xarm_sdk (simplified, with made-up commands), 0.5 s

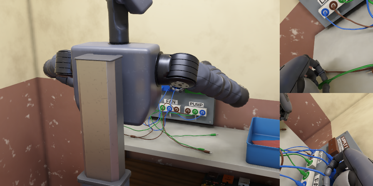R 606 -67 206, 27 32 -91, 5 94 34, 0, tips 19 38 105, 19 52 108, 6 44 65, -10 41 58, -21 41 52. L 387 202 57, 2 9 -100, -97 -24 -4, 0, tips 17 -38 105, 19 -57 107, 7 -45 63, -10 -43 56, -22 -42 51. Base. Camera -971 -456 673, 90 34 -28, 35 -94 -2
right.set_servo_cartesian([605.9, -66.7, 206.3, 159.4, 14.0, 172.0])
right.set_gripper_position(0)
right.move_thumb(18.5, 38.5, 105.4)
right.move_index(19.0, 52.5, 108.0)
right.move_middle(6.5, 43.9, 64.8)
right.move_ring(-9.6, 40.7, 57.9)
right.move_little(-21.2, 40.7, 52.3)
left.set_servo_cartesian([386.6, 202.3, 57.3, -177.9, 4.5, -75.8])
left.set_gripper_position(0)
left.move_thumb(17.5, -37.6, 104.6)
left.move_index(19.0, -57.1, 107.2)
left.move_middle(6.6, -44.7, 62.5)
left.move_ring(-10.1, -43.4, 55.8)
left.move_little(-21.8, -41.5, 51.1)
base.move(0.0, 0.0, 0.0)

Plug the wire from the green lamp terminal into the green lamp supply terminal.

right.set_servo_cartesian([589.0, -80.6, 226.8, 159.9, 13.0, 167.4])
right.set_gripper_position(86)
right.move_thumb(17.5, 30.2, 106.0)
right.move_index(17.9, 63.9, 107.6)
right.move_middle(6.5, 43.9, 73.8)
right.move_ring(-10.2, 39.9, 65.2)
right.move_little(-21.5, 39.8, 58.0)
left.set_servo_cartesian([422.9, 169.4, 109.1, -174.7, 2.9, -92.7])
left.move_thumb(21.5, -55.6, 93.6)
left.move_index(24.0, -36.1, 91.3)
left.move_middle(6.6, -44.7, 62.4)
left.move_ring(-10.2, -43.7, 55.5)
left.move_little(-21.2, -40.7, 51.8)
base.move(-0.2, 0.0, 0.0)
